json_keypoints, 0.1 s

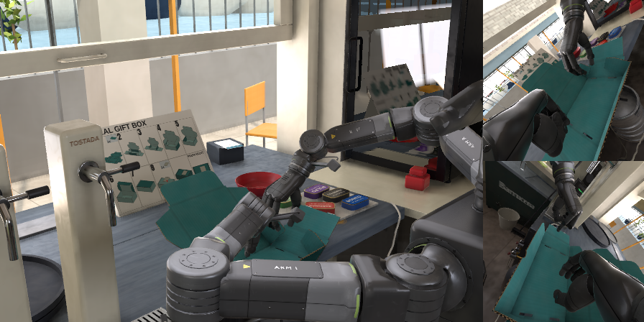R 542 -57 117, 1 3 -100, 17 98 3, 30, tips 15 26 124, 21 69 125, 4 71 125, -12 71 122, -28 74 109. L 499 117 113, 22 -13 -97, -82 52 -25, 0, tips 21 -44 80, 17 -47 124, 6 -43 75, -10 -40 66, -22 -39 60. Base. Camera -378 930 729, 70 -64 -31, -68 -73 -2
{"right": {"points": [541.0, -60.3, 237.0, 537.4, -81.4, 116.3, 545.8, -32.6, 117.7], "thumb": [15.3, 25.7, 123.7], "index": [20.7, 69.2, 125.0], "middle": [4.0, 71.4, 124.9], "ring": [-12.0, 71.5, 121.6], "little": [-27.7, 73.7, 109.3]}, "left": {"points": [472.9, 132.1, 229.0, 490.8, 121.8, 110.4, 507.2, 111.4, 115.5], "thumb": [20.8, -44.1, 80.4], "index": [17.3, -46.9, 124.2], "middle": [5.9, -43.5, 74.6], "ring": [-10.1, -40.1, 66.5], "little": [-22.5, -38.6, 59.7]}, "base": [0.0, 0.0, 0.000]}

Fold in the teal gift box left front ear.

{"right": {"points": [541.0, -29.2, 206.9, 536.9, -57.8, 87.4, 544.1, -4.8, 86.4], "thumb": [14.6, 22.5, 124.3], "index": [20.7, 71.4, 124.8], "middle": [4.0, 71.4, 125.9], "ring": [-12.0, 72.0, 121.6], "little": [-27.6, 73.5, 109.3]}, "left": {"points": [438.6, 153.6, 228.8, 461.0, 142.9, 111.0, 478.4, 135.0, 116.7], "thumb": [21.5, -43.9, 80.2], "index": [17.6, -47.4, 124.7], "middle": [5.7, -43.8, 74.6], "ring": [-10.2, -40.3, 65.7], "little": [-22.3, -38.3, 59.4]}, "base": [0.1, -0.1, 0.000]}
